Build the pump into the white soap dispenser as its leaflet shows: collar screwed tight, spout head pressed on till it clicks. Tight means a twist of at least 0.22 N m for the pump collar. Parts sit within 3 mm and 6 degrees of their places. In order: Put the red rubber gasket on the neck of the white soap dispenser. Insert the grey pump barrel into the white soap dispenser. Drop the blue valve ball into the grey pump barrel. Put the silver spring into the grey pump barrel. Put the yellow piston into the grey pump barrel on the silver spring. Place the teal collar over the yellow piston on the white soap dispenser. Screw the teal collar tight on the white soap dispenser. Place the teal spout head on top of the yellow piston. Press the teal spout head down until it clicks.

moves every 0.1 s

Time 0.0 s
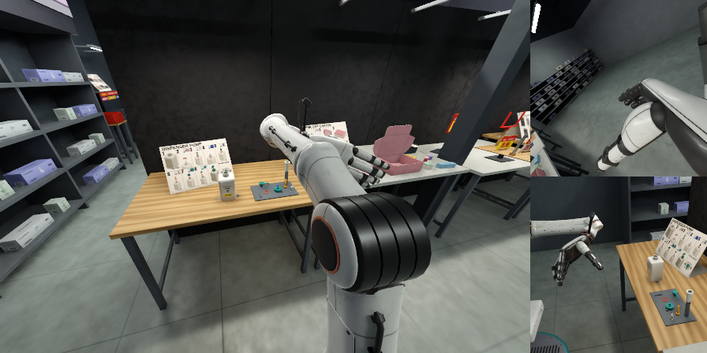C529 R578560386583540540542503410136t521485675i530648677m506649678r482650673l460647646e529544288

R500499499
B503500500
B510499501
R501500500 B519499503
B529499505
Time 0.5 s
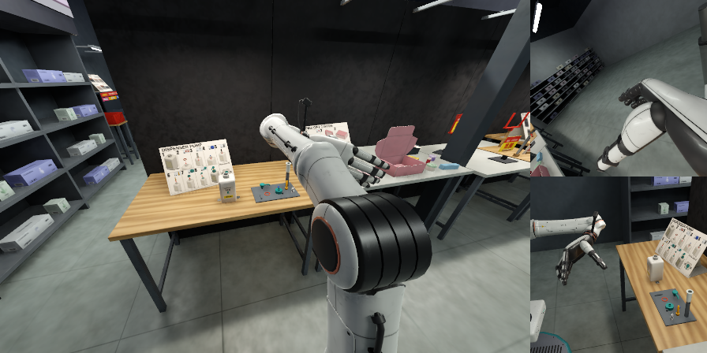C529 R578560386582540540543503410136t521485675i530648677m506649678r482650673l460647646e529544288

B538498506
B545498507
B552497508
B559497508
B563497509
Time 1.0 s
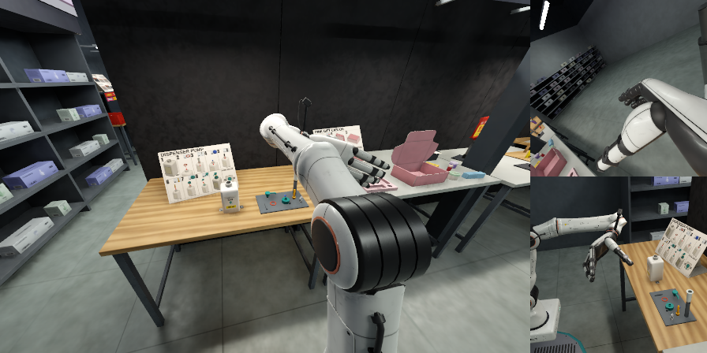C529 R578560386583540540543503410136t521485675i530648677m506649678r482650673l460647646e529544288

B567497510
B568497510
B569497510
B569497511
B566497510
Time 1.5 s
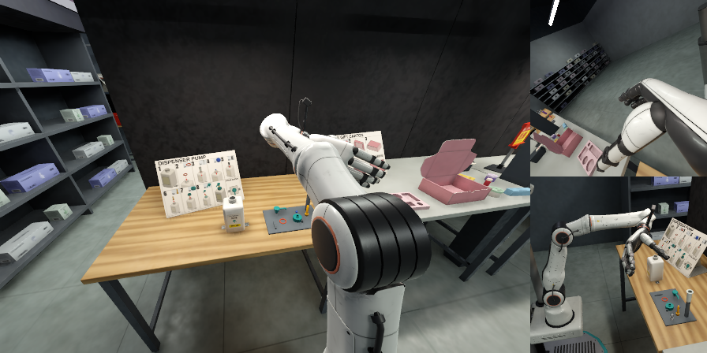C529 R578561386583540540542503410136t521485675i530648677m506649678r482650673l460647646e530544284

B561497509
B557498509
B551498508
B543498506
B536498505
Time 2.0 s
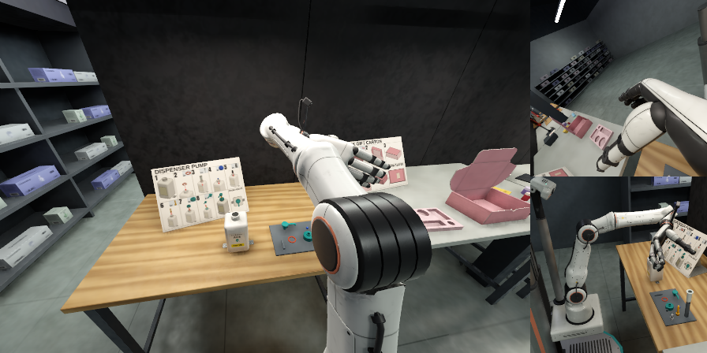C529 R578560385583540540542503409136t521485675i530648677m506649678r482650673l460647646e529544288

B526498504
B516499503
B507500501
hold
hold
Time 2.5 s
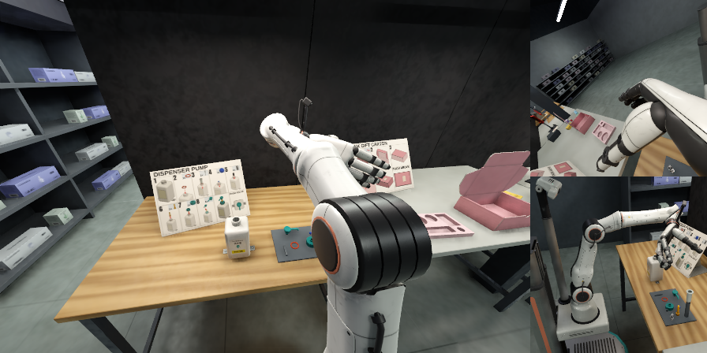C529 R578560385583540540542503409136t521485675i530648677m506649678r482650673l460647646e529544288

hold
hold
Rm500499500
Ri498500500m500483501r500491501l500499501
Ri495500500m501439481r500454496l502475509
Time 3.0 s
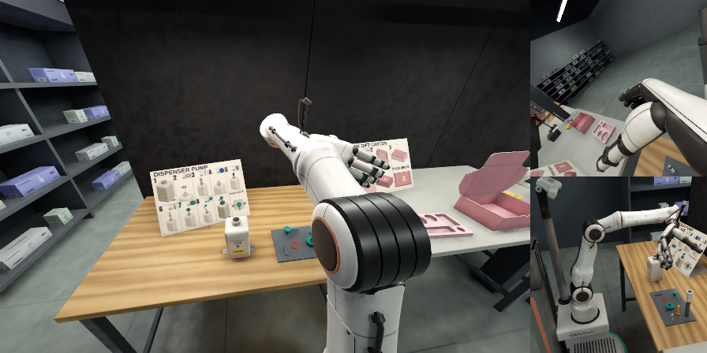C529 R578560386583540540542503410136t521485675i529648677m506635678r482642674l460645647e529544288

Ri493500499m502420447r502415462l507432500
Ri494500499m503443438r503427433l510414462
Rm502479457r503464436l506445435
Rm501495483r501493468l501484447
Rm500499491r501499492l500500480
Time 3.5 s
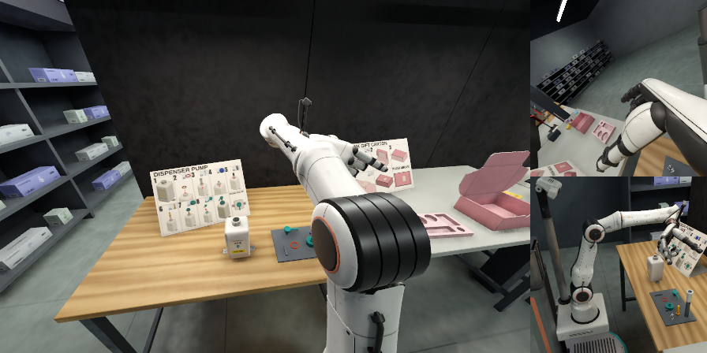C529 R578560386583540540542503409099t521484675i521648676m509562611r486556601l469555593e529544288

Rr500501493l501500492
hold
R498503499499499501500t500504501i500489502
R490513499495495503500t500509501i500483502
R481525499491490505500t500512501i500483501
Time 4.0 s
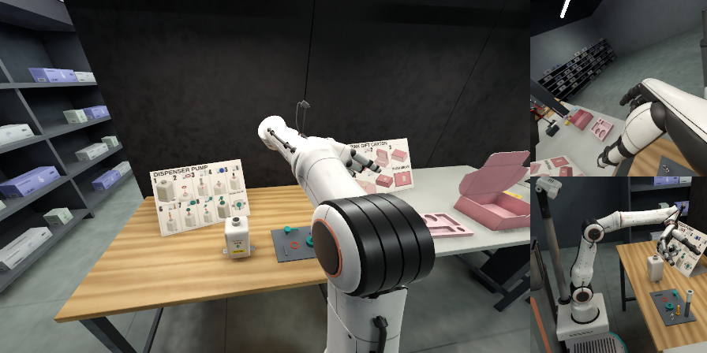C529 R575565386579544542547500412085t522492677i522634678m509562606r486557594l470555585e529544287

R472537498488486507500t500513500i500487500
R467545495487484509500t500512500i500487500
R465548492486484511500t500512500i500487500
R465549489486484512500t500513500i500487495
R465549486488485511500t500512500i500488487
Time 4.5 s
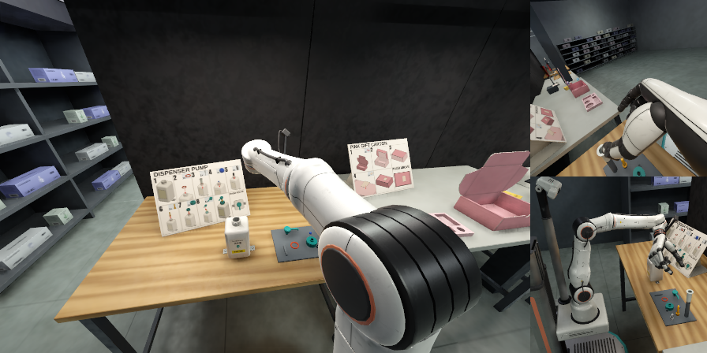C529 R556591383557566548571490430052t522512677i522610674m509562606r486557594l470555585e529542277

R466549482488485511500t500510499i502488480
R466548479488486512500t500509494i502490485
R468546477489487512500t500510487i501497493
R469546475490488512500t500509484i500497499
R472543474491489512500t500505488i500497500
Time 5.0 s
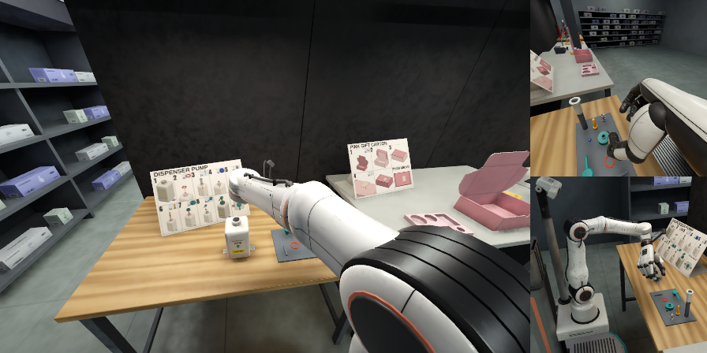C529 R537619371532584545587493450030t522529661i524598657m509562606r486557594l470555585e532541268

R476536475492491511500t501505491
R480529478493493509500
R487519484494495507500t501503497
R493512490496497505500t501503499
R497505495498498503500
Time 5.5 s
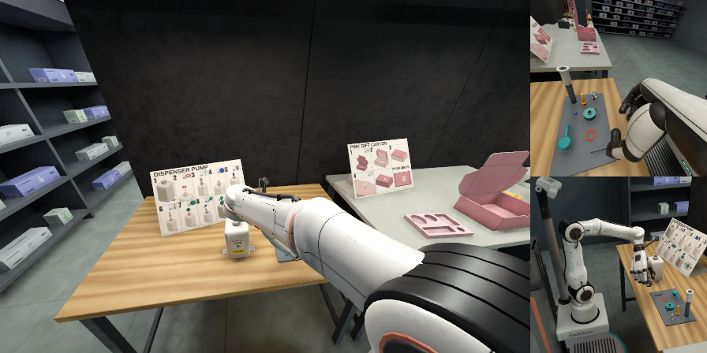C529 R528631362518590540591499459024t523534654i524597657m509561606r486557594l470555585e534540263

R499502498t500503500
hold
hold
hold
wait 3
R499503505500504500500
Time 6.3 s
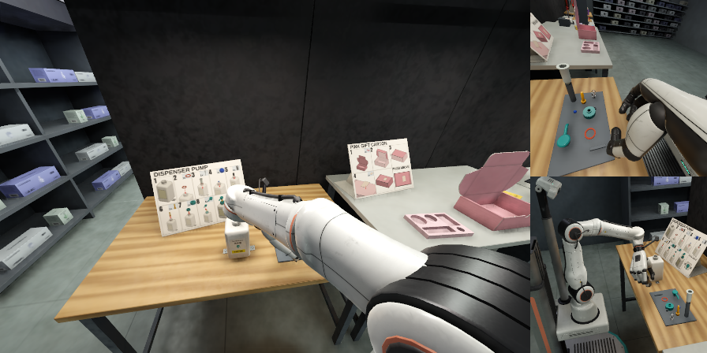C529 R527632362517591539591500459021t524537654i524597657m509561606r486557594l470555585e535540262

R497508512500508500500
R497520518500510500500
R499531520500510500500
R501532518500507500500
R503527514500504501500
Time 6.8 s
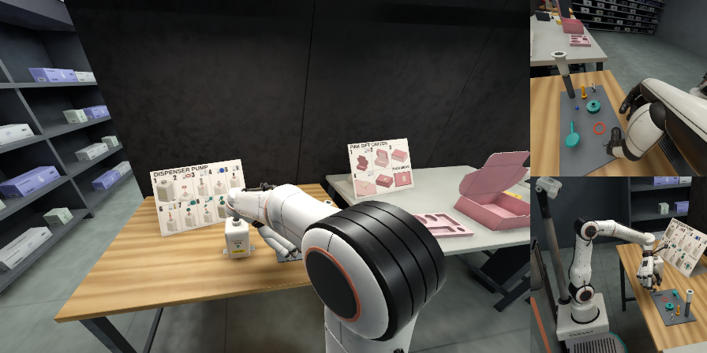C529 R527645370524591535583499445021t523537654i524597657m509561606r486557594l470555585e525543279

R504518508
R503511504
R502504501
R501501500500500500500
hold
